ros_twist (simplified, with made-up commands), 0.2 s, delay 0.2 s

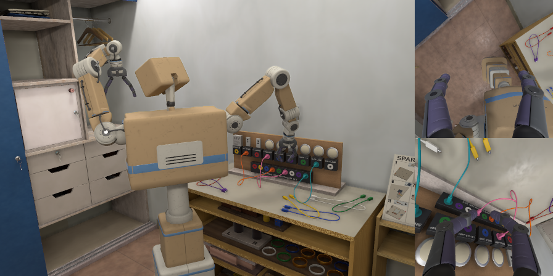R 122 -631 193, 37 -10 -92, 38 92 5, 24, tips 0 -20 146, 0 20 147. L 331 196 589, 15 0 -99, 0 -100 0, 126, tips 0 75 146, 0 -74 147. Base. Camera -1380 254 741, 93 -28 -23, -30 -95 -5

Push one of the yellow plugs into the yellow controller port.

right_twist: {linear: {x: 0.001, y: 0.001, z: 0.000}, angular: {x: 0.00, y: 0.00, z: 0.00}}
right_gripper: {position: 0.024}
right_thumb: {thumb_x: 0.000, thumb_y: 0.000, thumb_z: 0.000}
right_index: {index_x: 0.000, index_y: 0.000, index_z: 0.000}
left_twist: {linear: {x: 0.001, y: 0.001, z: 0.000}, angular: {x: 0.00, y: 0.00, z: 0.00}}
left_gripper: {position: 0.126}
left_thumb: {thumb_x: 0.000, thumb_y: 0.000, thumb_z: 0.000}
left_index: {index_x: 0.000, index_y: 0.000, index_z: 0.000}
cmd_vel: {linear: {x: -0.148, y: -0.096}, angular: {z: -0.01}}
